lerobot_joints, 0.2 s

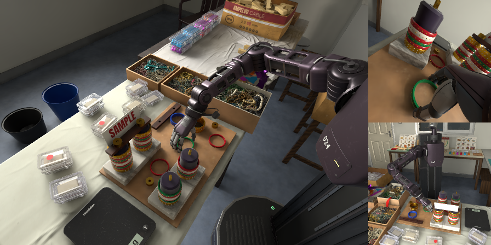R joints 62 58 -89 95 94 -34 -20, 475 -180 26, -10 10 -99, 67 75 1, 65, tips 15 1 104, 18 82 106, 4 77 105, -11 85 102, -23 83 88. Torso joints 638. Base. Camera 497 326 693, -1 -68 -73, -99 -7 8
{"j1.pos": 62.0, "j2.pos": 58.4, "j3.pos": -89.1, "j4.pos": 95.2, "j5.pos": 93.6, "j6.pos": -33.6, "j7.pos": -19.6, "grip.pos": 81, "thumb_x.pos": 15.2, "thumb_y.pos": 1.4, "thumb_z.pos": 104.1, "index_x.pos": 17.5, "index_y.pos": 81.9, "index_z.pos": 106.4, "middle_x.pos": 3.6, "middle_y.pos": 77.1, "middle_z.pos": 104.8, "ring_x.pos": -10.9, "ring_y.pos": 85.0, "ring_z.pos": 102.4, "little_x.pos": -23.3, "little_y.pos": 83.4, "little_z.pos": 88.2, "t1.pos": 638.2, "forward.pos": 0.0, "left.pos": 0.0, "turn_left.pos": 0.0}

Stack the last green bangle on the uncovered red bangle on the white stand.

{"j1.pos": 62.7, "j2.pos": 58.9, "j3.pos": -89.0, "j4.pos": 96.1, "j5.pos": 93.4, "j6.pos": -34.3, "j7.pos": -18.8, "grip.pos": 64, "thumb_x.pos": 13.6, "thumb_y.pos": 11.0, "thumb_z.pos": 104.1, "index_x.pos": 17.6, "index_y.pos": 84.6, "index_z.pos": 105.5, "middle_x.pos": 4.3, "middle_y.pos": 63.5, "middle_z.pos": 103.0, "ring_x.pos": -11.0, "ring_y.pos": 85.2, "ring_z.pos": 102.4, "little_x.pos": -23.5, "little_y.pos": 84.7, "little_z.pos": 88.0, "t1.pos": 638.3, "forward.pos": 0.0, "left.pos": 0.1, "turn_left.pos": 0.0}
